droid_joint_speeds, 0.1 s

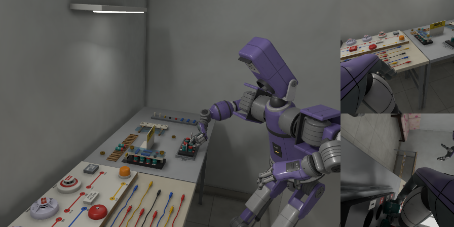R joints 136 140 -129 117 137 -56 -165, 272 -387 867, 85 6 -52, -7 100 0, 9, tips 15 31 124, 15 63 125, 7 46 62, -10 44 56. L joints 114 96 -73 115 129 -73 -14, 361 297 1062, -27 -32 -91, -76 65 0, 96, tips 15 12 123, 21 -106 124, 4 -106 125, -13 -107 122. Torso joints 400. Base. Camera 1060 835 1582, -43 -83 -35, -89 44 5

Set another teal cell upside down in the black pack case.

[0.00, 0.00, 0.00, 0.00, 0.00, 0.00, 0.00, 0.90, -0.001, -0.017, 0.001, 0.000, 0.018, 0.001, 0.000, 0.000, 0.000, 0.000, 0.000, 0.000, 0.00, 0.00, 0.00, 0.00, 0.00, 0.00, 0.00, 0.00, 0.000, 0.000, 0.000, 0.000, 0.000, 0.000, 0.000, 0.000, 0.000, 0.000, 0.000, 0.000, 0.000, 0.000, 0.000, 0.00]
